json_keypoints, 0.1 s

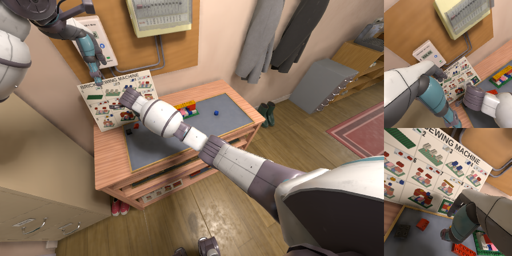R 819 74 871, 0 1 -100, 98 -19 0, 25, tips 21 26 154, 22 89 154, 9 54 93. L 688 129 1249, 0 0 -100, -100 0 0, 119, tips 22 14 152, 30 -130 154, 6 -130 154. Camera 150 -25 1497, 59 -21 -78, -33 -94 0
{"right": {"points": [819.3, 72.7, 991.1, 797.4, 78.6, 871.2, 841.4, 70.1, 871.1], "thumb": [21.5, 26.4, 153.5], "index": [22.4, 89.1, 154.4], "middle": [8.8, 54.0, 93.0]}, "left": {"points": [688.6, 129.0, 1369.2, 618.6, 128.9, 1249.5, 757.6, 128.9, 1249.0], "thumb": [21.6, 13.6, 151.9], "index": [29.9, -129.6, 153.6], "middle": [5.8, -130.2, 154.5]}}

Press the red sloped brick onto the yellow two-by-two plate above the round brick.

{"right": {"points": [818.6, 101.0, 981.2, 797.4, 107.6, 861.1, 841.3, 97.1, 861.3], "thumb": [21.6, 25.9, 153.6], "index": [22.2, 89.8, 154.5], "middle": [8.8, 54.1, 93.4]}, "left": {"points": [688.7, 129.2, 1369.0, 618.7, 129.0, 1249.3, 757.7, 129.0, 1248.7]}}
